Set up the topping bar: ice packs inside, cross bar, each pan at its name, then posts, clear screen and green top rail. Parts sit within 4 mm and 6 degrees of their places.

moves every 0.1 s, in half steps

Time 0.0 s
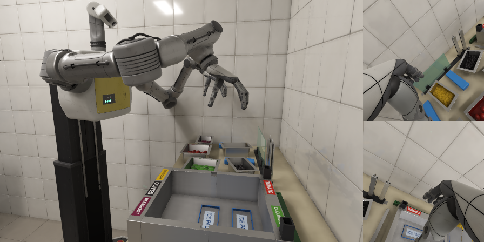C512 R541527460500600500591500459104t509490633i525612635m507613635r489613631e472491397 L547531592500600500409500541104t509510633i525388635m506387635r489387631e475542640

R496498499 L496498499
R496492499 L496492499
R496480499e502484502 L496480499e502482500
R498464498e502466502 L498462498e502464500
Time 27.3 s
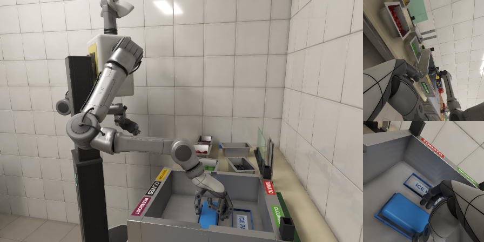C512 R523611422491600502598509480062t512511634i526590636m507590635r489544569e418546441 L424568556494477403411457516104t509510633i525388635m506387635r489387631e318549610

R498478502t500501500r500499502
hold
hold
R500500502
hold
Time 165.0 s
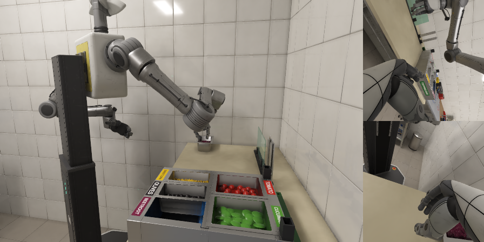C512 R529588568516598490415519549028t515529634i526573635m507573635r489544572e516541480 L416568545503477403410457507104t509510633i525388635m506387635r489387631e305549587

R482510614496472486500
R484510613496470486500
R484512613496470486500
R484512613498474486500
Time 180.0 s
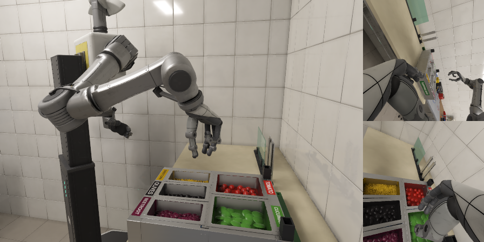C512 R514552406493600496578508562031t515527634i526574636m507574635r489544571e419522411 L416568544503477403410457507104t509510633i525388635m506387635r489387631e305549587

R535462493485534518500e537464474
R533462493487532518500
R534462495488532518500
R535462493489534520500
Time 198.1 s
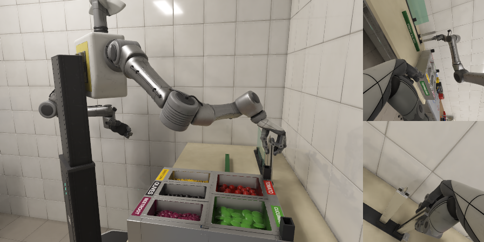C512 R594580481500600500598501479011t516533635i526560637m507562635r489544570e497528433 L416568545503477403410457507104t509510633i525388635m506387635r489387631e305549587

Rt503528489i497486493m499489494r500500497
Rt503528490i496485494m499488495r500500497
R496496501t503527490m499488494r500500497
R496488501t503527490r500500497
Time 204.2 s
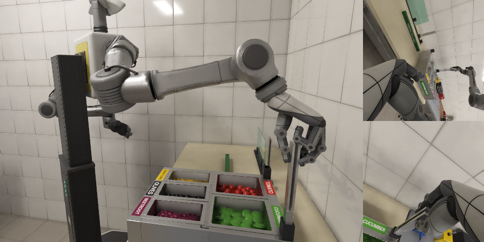C512 R563545372499600500595501470010t516534634i527559636m507561635r489546560e456508404 L416568544503477403410457507104t509510633i525388635m506387635r489387631e305549587

R498528502t502527490
R498532502t502527490
R500530502t502527490
R498520502500502500500t502527490
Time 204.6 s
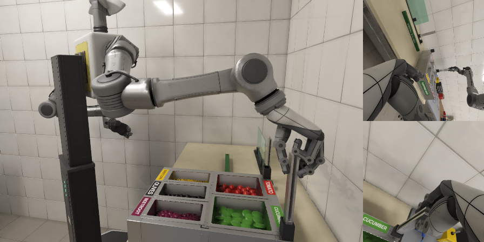C512 R563552372498600500595502470010t516534634i527559636m507561635r489546560e456512405 L416568544503477403410457507104t509510633i525388635m506387635r489387631e305549587

R499508504t502527490
R499500504t502528490
Rt502528490
Rt502528490
Rt501514496i497492497m499494497
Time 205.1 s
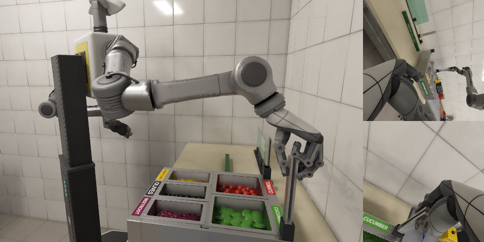C512 R563553372498600500595502469010t516534635i527559636m507561635r489546560e456512405 L416568544503477403410457507104t509510633i525388635m506387635r489387631e305549587

Rt500500499i500499500m500499500
Rt500499500i500501500m500501500
hold
Rt500501500i500501500m500501500
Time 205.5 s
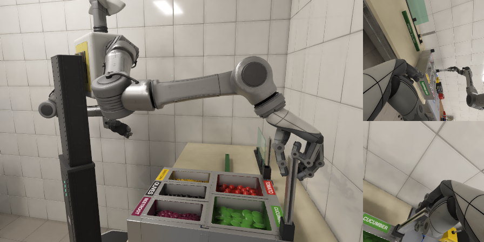C512 R563553372498600500595502469014t515531635i528560636m507563636r489546560e456512405 L416568544503477403410457507104t509510633i525388635m506387635r489387631e305549587

Rt500500499i500501500m500501500
Rt499496499i500506499m500506499r500500501
Rt499493499i499512499m500508499r500498505
Rt499492500i499514500m500510500r500497507
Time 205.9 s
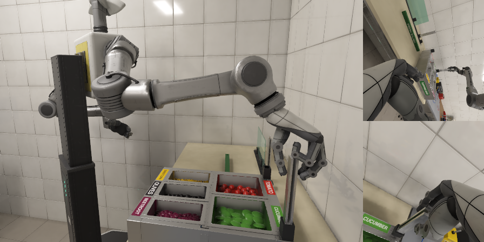C512 R563553372498600500595502469027t515526634i527569636m507570635r489545563e456512405 L416568544503477403410457507104t509510633i525388635m506387635r489387631e305549587

Rt499496500i499509500m500507500r500497507
Rt500500501r500499506
Rt500502500r500500504
R498490502i499500500
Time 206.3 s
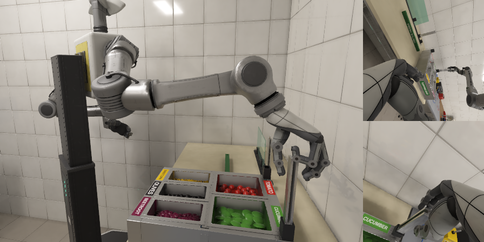C512 R563553372498600500595502469034t514525634i526575636m507575635r489543570e456512405 L416568544503477403410457507104t509510633i525388635m506387635r489387631e305549587

R498476502r500500501
R500474502t500501500r500500501
R500484502
hold
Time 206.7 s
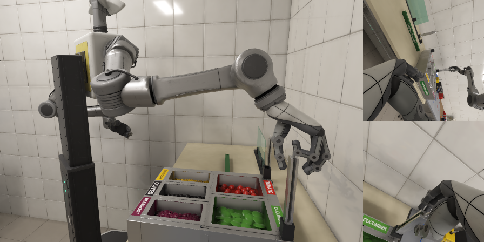C512 R563549372498600500595502469033t515526634i525575636m507575635r489543571e456511405 L416568544503477403410457507104t509510633i525388635m506387635r489387631e305549587

hold
hold
R499476504
R499454508
R499428522
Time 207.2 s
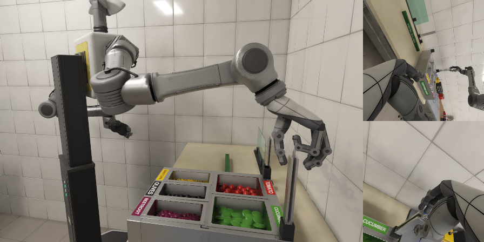C512 R563545372499600500595501469033t515526634i525575636m507575635r489543571e456509404 L416568544503477403410457507104t509510633i525388635m506387635r489387631e305549587

R500414540500498500500
R502418566
R505434588500498500500
R507458604500498500500e508488497
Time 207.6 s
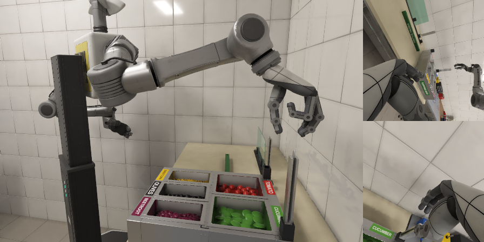C512 R563529384499600500595501470033t515526634i525575636m507575635r489543571e456504402 L416568544503477403410457507104t509510633i525388635m506387635r489387631e305549587

R510478612500496502500e510490499
R513494617
R515502615502498500500
R517510615502498500500
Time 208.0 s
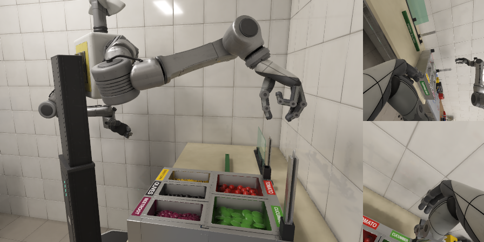C512 R565527404499600499596501471033t515526634i525575636m507575635r489543571e459504403 L416568544503477403410457507104t509510633i525388635m506387635r489387631e305549587

R519514614502496500500
R521518614
R523520612502496500500
R527520611
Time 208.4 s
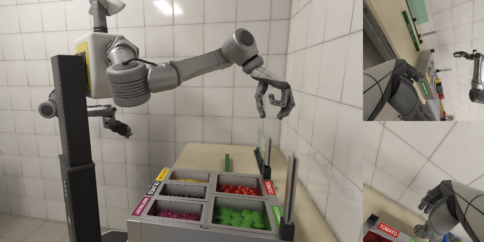C512 R570531430499600500596501473033t515526634i525575636m507575635r489543571e467505405 L416568544503477403410457507104t509510633i525388635m506387635r489387631e305549587

R528522609
R532522608500496500500e564490521
R534522608e568488524
R538522606e571490530
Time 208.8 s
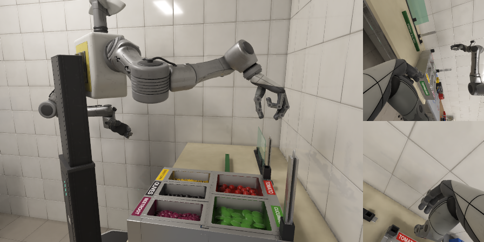C512 R577536453499600499597501475033t515526634i525575636m507575635r489543571e481503410 L416568544503477403410457507104t509510633i525388635m506387635r489387631e305549587

R540524603502498498500
R541528601502496498500
R541532601
R543538599502496500500
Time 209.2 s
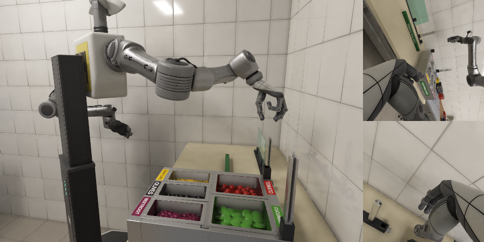C512 R584541471499600499597501477033t515526634i525575636m507575635r489543571e496504419 L416568544503477403410457507104t509510633i525388635m506387635r489387631e305549587

R544544595
R541556589
R538564579502498498500
R527572561
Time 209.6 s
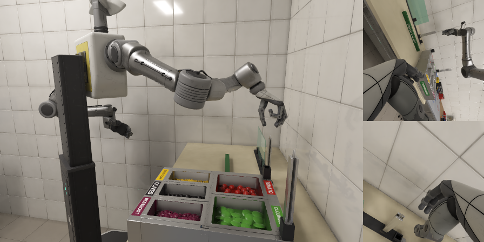C512 R595554491499600499598501478033t515526634i525575636m507575635r489543571e509513433 L416568545503477403410457507104t509510633i525388635m506387635r489387631e305549587

R518570540
R507554519
R501534506
R496516501
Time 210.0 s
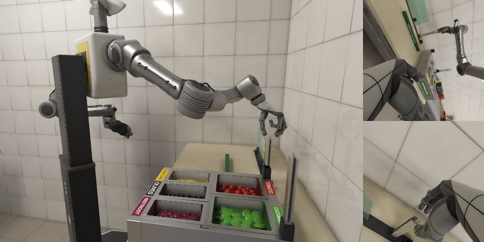C512 R598565497499600500598501479033t515526634i525575636m507575635r489543571e510520439 L416568545503477403410457507104t509510633i525388635m506387635r489387631e305549587

hold
hold
hold
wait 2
R496496499
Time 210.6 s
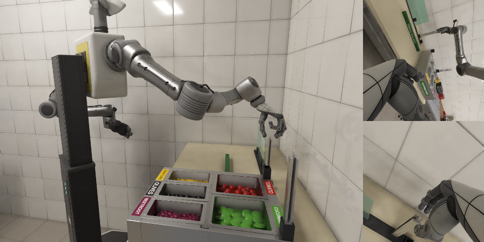C512 R597566497500600500598500479033t515526634i525575636m507575635r489543571e509521439 L416568545503477403410457507104t509510633i525388635m506387635r489387631e305549587

hold
R496496499
hold
hold
R496512501
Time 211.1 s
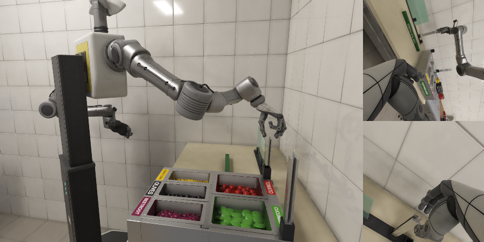C512 R597566497500600500598500479033t515526634i525575636m507575635r489543571e509521439 L416568545503477403410457507104t509510633i525388635m506387635r489387631e305549587

R496528501
R496544501
R498548500t500501500i500498500m500499500
R496546501t501505500i500494500m500496500
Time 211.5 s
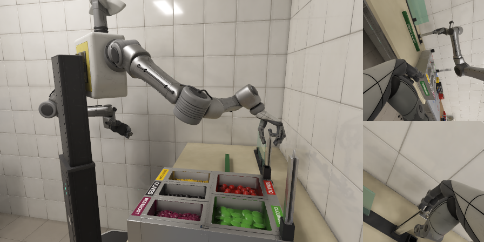C512 R597574497499600500598501479032t515526634i525575636m507575635r489543571e508525440 L416568545503477403410457507104t509510633i525388635m506387635r489387631e305549587

R496534501e494512503
R496520501t501504500i500494500m500496500
R498508500t501504500i500494500m500496500
Ri500494500m500496500
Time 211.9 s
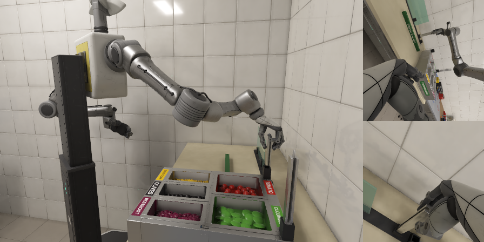C512 R597580497499600500598501479019t516533634i525566636m507569635r489543571e507527441 L416568544503477403410457507104t509510633i525388635m506387635r489387631e305549587

Rt501503500i500494499m500496500
Rt501504500i500494499m500495500
Rt500499500i500499500
Rm500495500
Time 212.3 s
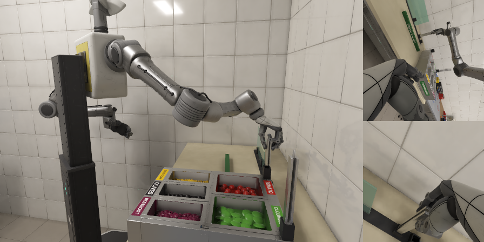C512 R597580497500600500598500479015t516533634i526563636m507564635r489543571e507527441 L416568545503477403410457507104t509510633i525388635m506387635r489387631e305549587

Rt500502500i500499500m499500500
Rt501513497i499494498m499497498r500500498
Rt503523493i498490496m499493496r500500497
Rt503527490i497487495m500489495r500500497
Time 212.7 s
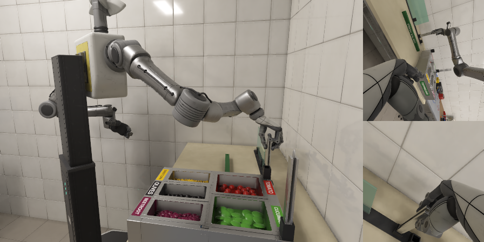C512 R597580497500600500598500479011t516536634i526562635m506564635r489543569e507527441 L416568545503477403410457507104t509510633i525388635m506387635r489387631e305549587

Rt502525491i497487495r500500497
R496494501t502525491i498486495m499489495r500500497
R496486501t502524491r500500497
R498476500t502524491r500500497
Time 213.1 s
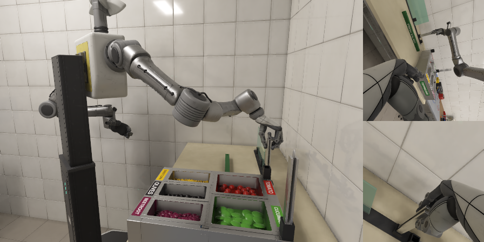C512 R597579497500600500598500479010t516536634i526562636m506563635r489543565e507527441 L416568545503477403410457507104t509510633i525388635m506387635r489387631e305549587

R498464500t502525491r500501497
R498450500t502525491r500501497
R495428497t502525491
R493410491t502525490r500501498
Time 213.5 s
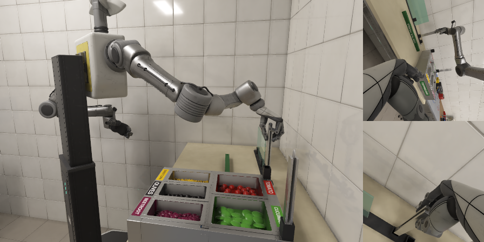C512 R597567496500600500598500479010t516536634i527562636m506563635r489544562e508523439 L416568545503477403410457507104t509510633i525388635m506387635r489387631e305549587

R486402476t502525490e503442465
R480404460t502525490r500501499
R473412443t502524491r500502499
R469424430t502524491i496486494
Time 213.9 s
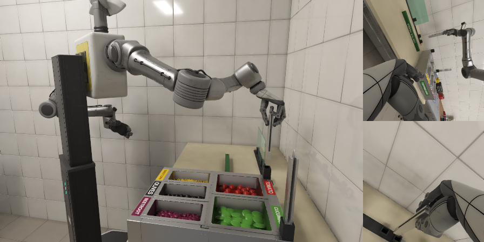C512 R593549487500600500598500479010t516536634i527562636m506563635r489546560e507511430 L416568545503477403410457507104t509510633i525388635m506387635r489387631e305549587

R464436420t502524491
R461442417t502524491
R461448413500498502500t502524490m500489495
R461454411t501524490
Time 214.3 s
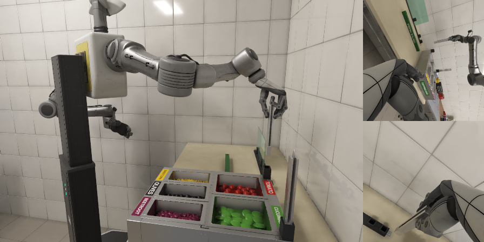C512 R587539472500600500598500479010t516536634i525562636m506563635r489547560e496501418 L416568544503477403410457507104t509510633i525388635m506387635r489387631e305549587

R461462411t501524490
R463474414t501524491
R469498430t501524491
R476520449t501524491
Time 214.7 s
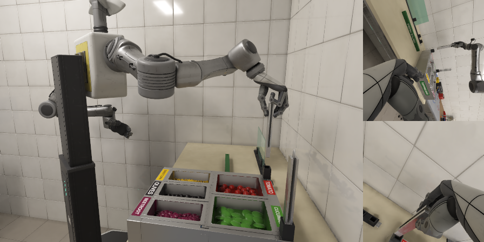C512 R579535454499600501598501480010t516536634i525562635m507563635r489547560e483501410 L416568544503477403410457507104t509510633i525388635m506387635r489387631e305549587

R486534472t501524491
R492534487t501524491
R498520498t501524491
Rt501524491
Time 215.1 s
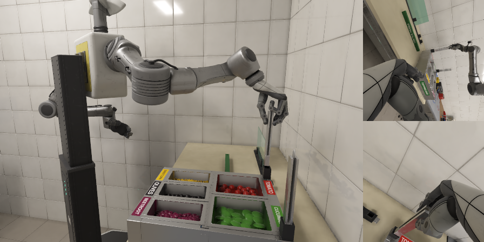C512 R578541451499600500598501480010t516536634i525562635m507563635r489547560e479505409 L416568544503477403410457507104t509510633i525388635m506387635r489387631e305549587

Rt500524491
Rt500524491
R496498501t500524491
R498500500500506498500t500524491
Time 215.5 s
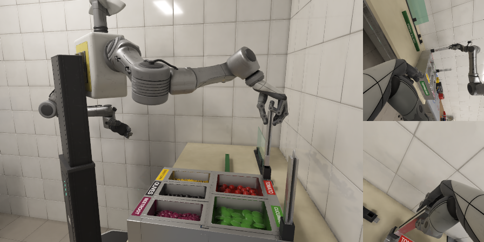C512 R578541451499600500598501479010t516536634i525562635m507563635r489547560e479505409 L416568544503477403410457507104t509510633i525388635m506387635r489387631e305549587

R500502500497510496500t500524491
R500502502498508498500t500524491
Rt500524491
Rt500524491
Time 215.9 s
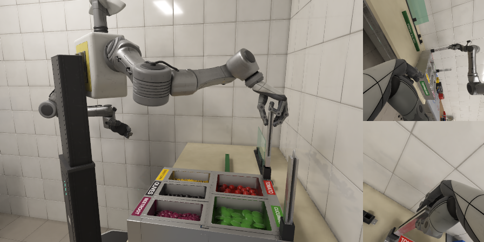C512 R579542451500600499597500475010t516536634i525562635m507563635r489547560e479506410 L416568544503477403410457507104t509510633i525388635m506387635r489387631e305549587

Rt500524491
Rt500524491
Rt500524491
Rt499524491
Rt499524491
Rt499524491
R498498502t499524491
Rt499524491
Rt499524491
Rt499524491
Rt499524491
Rt499524491
R497498505t499524491
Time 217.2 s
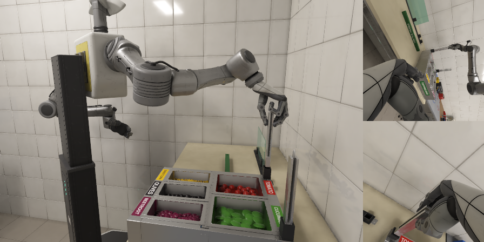C512 R579542451500600499597500475010t516536634i525562635m507563635r489547560e479506410 L416568544503477403410457507104t509510633i525388635m506387635r489387631e305549587

R497502505t498524491
R496506503t498524491
R496510501t498524491
R498514502t498524491
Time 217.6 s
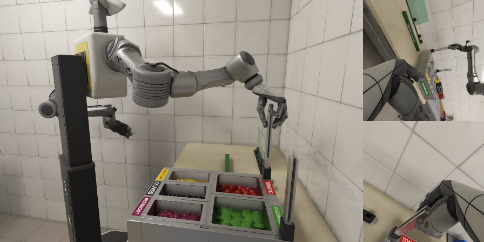C512 R578544451500600499597500475010t516536634i525562635m507563635r489547560e479507410 L416568544503477403410457507104t509510633i525388635m506387635r489387631e305549587

R498520502t498524491
R498528500502500500500t498524491e494510501
R498532498t498524491
R498530498t498524491
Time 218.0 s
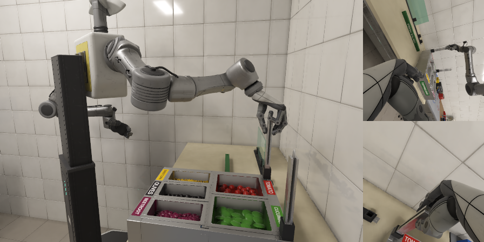C512 R579551451500600500597500475010t516536634i525562635m507563635r489547560e478509411 L416568544503477403410457507104t509510633i525388635m506387635r489387631e305549587

R498522500t498524491
Rt498524491
Rt497524491
R496496501t497524491
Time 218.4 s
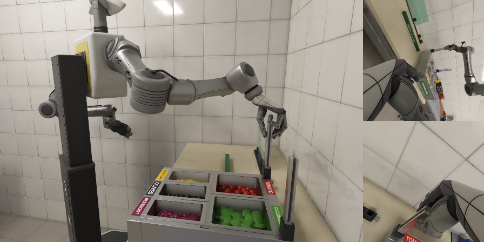C512 R579553451500600500597500475010t516536634i525562635m507563635r489547560e478511411 L416568544503477403410457507104t509510633i525388635m506387635r489387631e305549587

Rt497524491
Rt498512497i499493498m500495498
R498498502t500501500i500500501m500499500
Rt500500499i500501500m500501500
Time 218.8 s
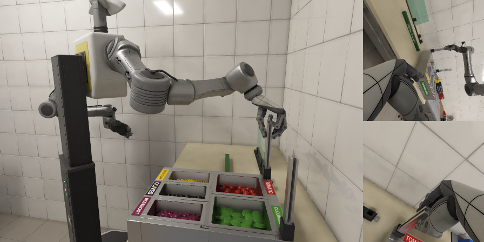C512 R578553451500600500597500475013t516534634i525563636m507564635r489547560e477511411 L416568544503477403410457507104t509510633i525388635m506387635r489387631e305549587

Rt500500499
Rt500500499i500501499m500501499
Ri500501500m500501500
Rt499496500i500505500m500505500
Rt499492500i500510500m500508500r500498505
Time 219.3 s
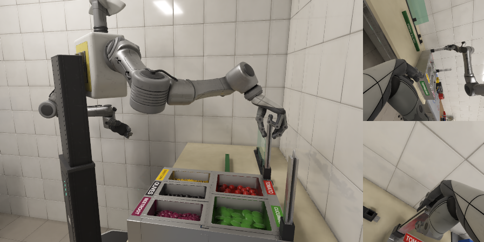C512 R578553451500600500597500475017t516533634i525565636m507566635r489547560e478511411 L416568544503477403410457507104t509510633i525388635m506387635r489387631e305549587

Rm500508500
Rt499497501i500506500r500499506
Rr500499506
Rt500501500m500501500r500499505
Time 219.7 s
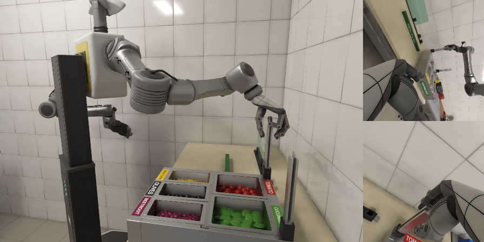C512 R578553451500600500597500475032t515526634i525574636m507574635r489545567e478511411 L416568544503477403410457507104t509510633i525388635m506387635r489387631e305549587

R498486500r500499504
R498468500r500499502
R498446502
R498430502
